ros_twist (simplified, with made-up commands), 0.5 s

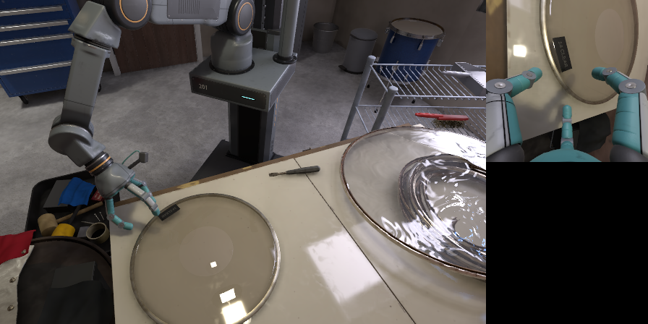R 644 24 41, 4 61 -79, 89 34 30, 86, tips 0 -51 146, 45 25 146, -44 25 146. Camera 932 424 655, -65 -28 -71, -40 91 1

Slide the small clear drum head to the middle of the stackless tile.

twist: {linear: {x: -0.001, y: 0.002, z: -0.011}, angular: {x: 0.00, y: 0.00, z: 0.00}}
gripper: {position: 0.086}
thumb: {thumb_x: 0.000, thumb_y: 0.000, thumb_z: 0.000}
index: {index_x: 0.000, index_y: 0.000, index_z: 0.000}
middle: {middle_x: 0.000, middle_y: 0.000, middle_z: 0.000}
